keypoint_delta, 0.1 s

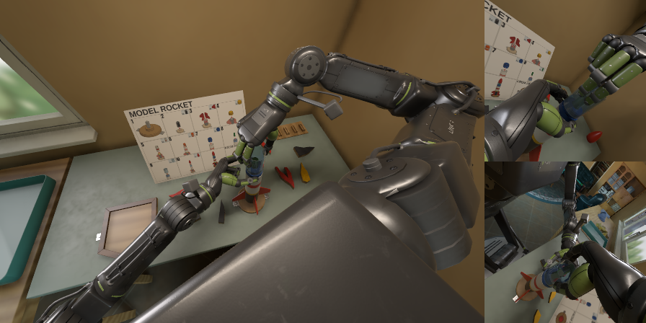R 35 375 266, -3 100 -3, -82 -4 -56, 42, tips 16 17 124, 23 74 126, 6 74 125, -10 43 56, -22 42 51. L 27 444 267, 96 21 16, 17 0 -99, 43, tips 15 -17 124, 24 -75 125, 6 -74 125, -10 -43 56, -22 -41 50. Base. Camera 674, 0 83 55, 100 0 0

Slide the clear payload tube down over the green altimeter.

R500502496487499497512501514t501535490i498482496m500483495r500500500l500500500 L499500500498500515503500485t503474494i499514497m500512497r500500500l501501501
